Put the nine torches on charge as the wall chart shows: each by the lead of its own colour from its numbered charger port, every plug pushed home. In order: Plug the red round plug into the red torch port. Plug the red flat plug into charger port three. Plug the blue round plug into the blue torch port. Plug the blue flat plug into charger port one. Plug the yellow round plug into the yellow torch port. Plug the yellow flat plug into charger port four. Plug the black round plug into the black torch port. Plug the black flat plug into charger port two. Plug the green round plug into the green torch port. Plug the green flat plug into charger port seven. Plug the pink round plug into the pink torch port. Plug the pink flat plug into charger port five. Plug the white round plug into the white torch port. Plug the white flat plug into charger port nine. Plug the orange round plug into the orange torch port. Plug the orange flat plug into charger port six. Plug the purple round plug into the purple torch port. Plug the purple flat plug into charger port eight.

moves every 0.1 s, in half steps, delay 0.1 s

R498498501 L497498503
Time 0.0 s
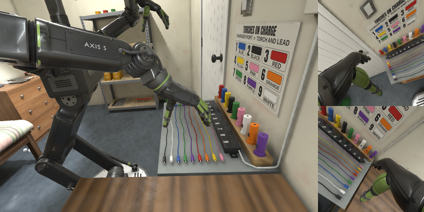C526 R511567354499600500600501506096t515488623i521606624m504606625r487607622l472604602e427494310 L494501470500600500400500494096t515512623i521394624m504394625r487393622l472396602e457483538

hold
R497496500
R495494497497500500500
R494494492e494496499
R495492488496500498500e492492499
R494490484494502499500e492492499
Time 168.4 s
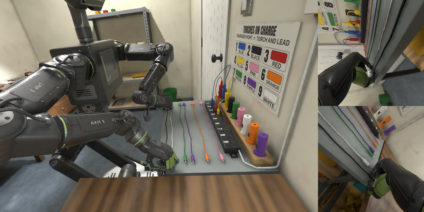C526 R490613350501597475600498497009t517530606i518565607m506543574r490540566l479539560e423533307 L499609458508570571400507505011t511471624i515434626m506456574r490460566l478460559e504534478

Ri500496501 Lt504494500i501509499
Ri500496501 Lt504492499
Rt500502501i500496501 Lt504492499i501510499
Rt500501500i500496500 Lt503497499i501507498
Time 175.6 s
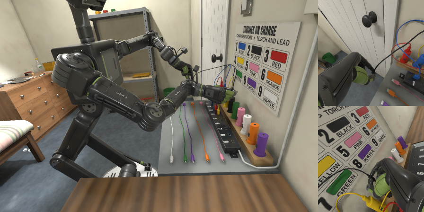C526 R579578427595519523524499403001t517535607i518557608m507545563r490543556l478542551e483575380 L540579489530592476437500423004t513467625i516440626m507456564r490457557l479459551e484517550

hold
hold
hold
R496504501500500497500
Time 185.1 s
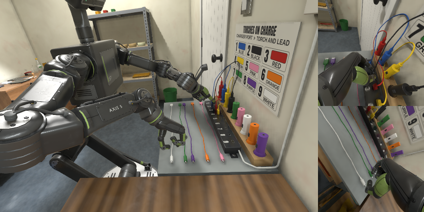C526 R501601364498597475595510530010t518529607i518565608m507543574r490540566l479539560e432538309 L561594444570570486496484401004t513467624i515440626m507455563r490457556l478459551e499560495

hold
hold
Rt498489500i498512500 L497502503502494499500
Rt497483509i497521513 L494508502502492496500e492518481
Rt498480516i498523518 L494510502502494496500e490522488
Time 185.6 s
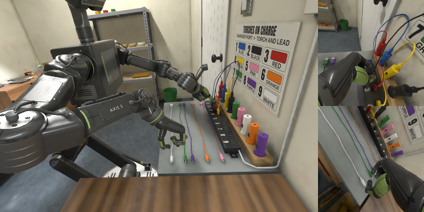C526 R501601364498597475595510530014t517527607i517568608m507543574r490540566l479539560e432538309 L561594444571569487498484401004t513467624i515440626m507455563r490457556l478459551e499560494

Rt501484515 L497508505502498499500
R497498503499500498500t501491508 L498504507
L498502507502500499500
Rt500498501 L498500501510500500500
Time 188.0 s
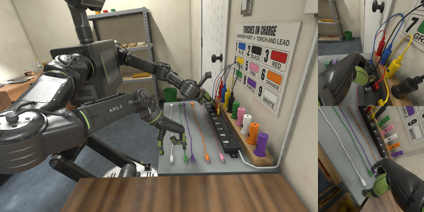C526 R500601364499597474595509530049t515503624i515591626m507543574r490540566l479539560e432538309 L561598443569572501500501400003t512466624i517442626m507455563r490457557l478458551e498562485

L500520503
L501524502
L501526502
L500526503t508460478i508541475
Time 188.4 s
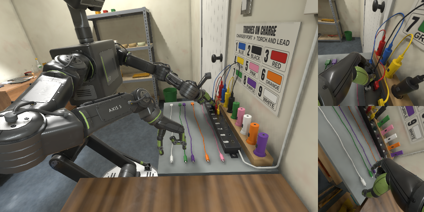C526 R500601364499597474595509530049t515503624i515591626m507543574r490540566l479539560e432538309 L561599443569572501500501400002t512465624i517440626m507455563r490457556l478459551e498562485

L501520502t507461479
Lt506463480
hold
hold
L501506504
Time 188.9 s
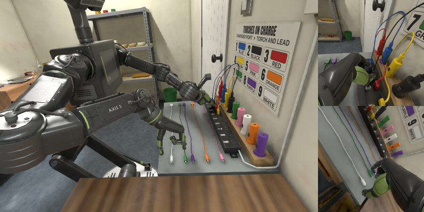C526 R500601364499597474595509530049t515503624i515591626m507543574r490540566l479539560e432538309 L561600443570572501500501400002t514463623i516439626m507455563r490457556l478459551e497563485

L501494504
L499490506
L498486507t508462479
hold
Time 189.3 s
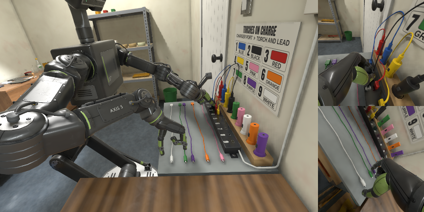C526 R501601364498597474595510530049t515503624i515591626m507543574r490540566l479539560e432538309 L561599443568573501500501400002t512464623i516439626m507455563r490457556l478459551e498562485

hold
hold
L497498503
L498506501
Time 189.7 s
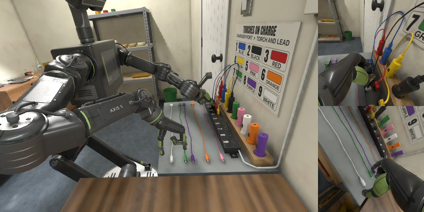C526 R501601364498597474595510530049t515503624i515591626m507543574r490540566l479539560e432538309 L561599443568573500500501400002t513464623i515439626m507455563r490457556l478459551e498562486

L500512500
L500516500t507465482i508539479e498500491
L501516502t507462479i509542475
hold
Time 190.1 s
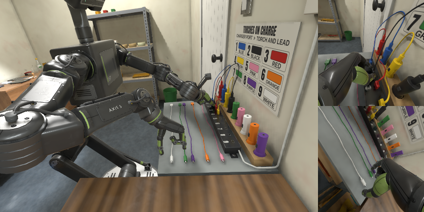C526 R500601364499597474595509530049t515503624i515591626m507543574r490540566l479539560e432538309 L561600443569572501500501400002t514464623i516439626m507455563r490457556l478459551e497562485

hold
R501506502 L500510503t503479492i504524491
R501514502 L500504503t500501500i500501500
R502520499 L501502502t500502500i499498500
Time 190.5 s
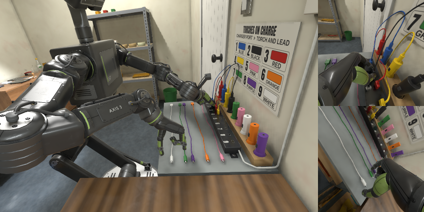C526 R500602364499597474595509530049t515503624i515591626m507543574r490540566l479539560e432538309 L560600443569573501500501400002t516464624i521439627m507455563r490457556l478459551e497562485

R499522496 L500498503500500503500t498504500i496496500
R497516484 L486490501499504508500t499506500i498495499m500501503r500501502l500501502
R496506473 L470480501500508513500t500507500m500502506r500500504l501503503e513476523
R492500462 L464474504503514516500t500504501i498499499m500502507r500501503l500502505e527444530
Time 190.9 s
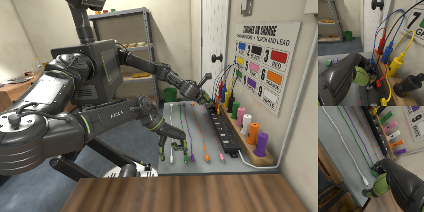C526 R501606361498597474595510530049t515503624i515591626m507543574r490540566l479539560e432539309 L559599443565576499498501400010t514469624i516434626m507455565r490458557l478459552e498562486

R494498461 L465476508508516519500i499501499m499501507r500503504l500501503e529432526
R496496464 L472480510514516517500m500500502r500502504l500500502e523436515
R497498471i500499499 L478484511520516512500t501499500m500500502r500502504l501500502e517444504
R497498484 L480484514522518511500i500501500m500500502r500500502e514446504
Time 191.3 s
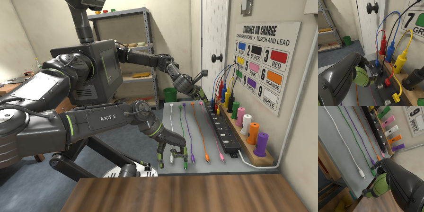C526 R500606354499597475595509530049t515503624i515591626m507543574r490540566l479539560e425534308 L552595444557582499486508401012t514472625i515434625m507457571r490460562l478461556e503550491

L480484514521520513500r500500502l501500502e509458508
L481484515521522516500r500500502l500500502e508464509
Ri499499501 L480486514521524516500m500499501r500500502e506468511
L480486514520524515500e505472512
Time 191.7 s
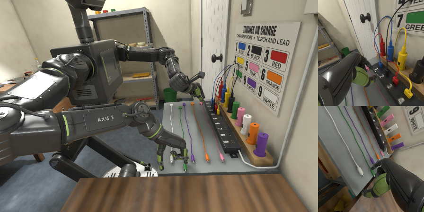C526 R500606352499597475595509530049t515503624i515590625m507543574r490540566l479539560e424533308 L548592447549587505470522407011t515472624i515434625m506457573r490460565l479461559e505540493

L482484512520524515500
Ri500499500 L483486511519520513500
L486490509513516510500
L491494505508508506500
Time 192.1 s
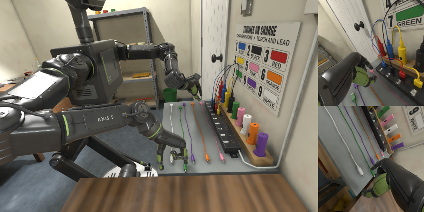C526 R500606352499597475595509530049t515503624i514590625m507543574r490540566l479539560e424533308 L544590450541591510453531417011t515472624i515434625m507456574r490460566l478461559e506535496

hold
Ri501499500
hold
R498498501t500502499i500497497
